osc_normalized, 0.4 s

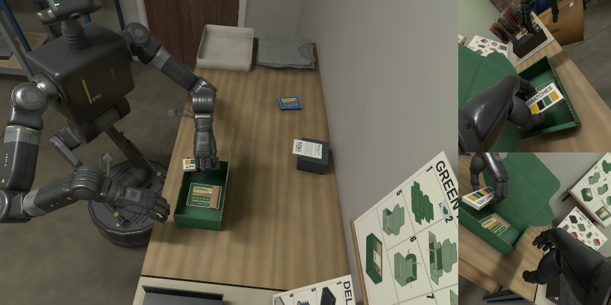R 520 -225 968, 14 10 -98, 81 57 17, 63, tips 15 8 124, 21 85 126, 4 85 125, -13 86 122, -27 88 109. L 504 25 931, -1 1 -100, -62 78 1, 39, tips 16 -20 124, 21 -74 126, 4 -74 125, -12 -73 122, -27 -70 109. Base. Camera 937 -470 1822, -33 52 -78, 81 58 4

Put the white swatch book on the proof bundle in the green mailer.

[0.002, -0.002, -0.001, 0.000, 0.000, 0.000, -0.30, 0.000, 0.000, 0.000, 0.000, 0.000, 0.000, 0.000, 0.000, 0.000, 0.000, 0.000, 0.000, 0.000, 0.000, 0.000, 0.249, -0.226, -0.025, 0.004, -0.002, -0.187, 0.50, 0.000, 0.000, 0.000, 0.000, 0.000, 0.000, 0.000, 0.000, 0.000, 0.000, 0.000, 0.000, 0.000, 0.000, 0.000, 0.000, 0.000, 0.000]
